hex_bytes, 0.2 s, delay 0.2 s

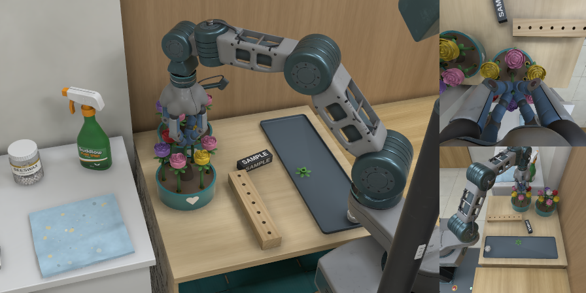R -68 877 1112, 0 100 0, -44 0 -90, 3, tips 0 -11 157, 11 0 158, 0 12 158, -11 0 157. Base. Camera 1059, 1 63 78, 100 -2 0

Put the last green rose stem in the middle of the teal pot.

805804814800800800FF3800800800800800800800800800800800800800800800
